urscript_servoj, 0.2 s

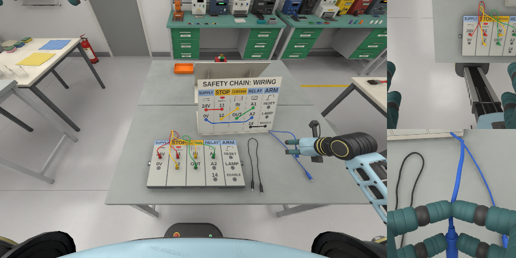R joints -27 51 22 120 50 -70 101, 431 -421 999, 49 1 -87, 1 -100 0, 0, tips 19 -6 109, 19 7 109, -19 11 108, -19 -11 108. L joints 153 24 -138 53 -39 115 -74, 468 270 1469, 0 0 -100, 0 -100 0, 112, tips 19 66 131, 19 -66 131, -19 -66 131, -19 66 131. Torso joints 832. Base. Head 0 53. Camera 127 -1 1524, 60 0 -80, 0 -100 0
servoj([-0.4687, 0.8909, 0.3891, 2.1016, 0.8726, -1.2193, 1.7597]) # right
rq_move(255) # right
set_thumb([0.019, -0.006, 0.109]) # right
set_index([0.019, 0.007, 0.109]) # right
set_middle([-0.019, 0.011, 0.108]) # right
set_ring([-0.019, -0.011, 0.108]) # right
servoj([2.6745, 0.4105, -2.4024, 0.9206, -0.6740, 2.0065, -1.2907]) # left
rq_move(0) # left
set_thumb([0.019, 0.066, 0.131]) # left
set_index([0.019, -0.066, 0.131]) # left
set_middle([-0.019, -0.066, 0.131]) # left
set_ring([-0.019, 0.066, 0.131]) # left
set_torso([0.832])
set_base([0.000, 0.000, 0.0000])
set_head([0.0009, 0.9193])

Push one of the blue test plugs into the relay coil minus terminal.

servoj([-0.5897, 0.7739, 0.4762, 2.2410, 0.9469, -0.9554, 1.5103]) # right
set_thumb([0.019, 0.001, 0.104]) # right
set_index([0.019, -0.003, 0.102]) # right
set_middle([-0.019, 0.002, 0.102]) # right
set_ring([-0.019, -0.001, 0.101]) # right
servoj([2.6758, 0.4124, -2.4027, 0.9253, -0.6744, 2.0037, -1.2894]) # left
set_base([0.000, 0.000, -0.0001])
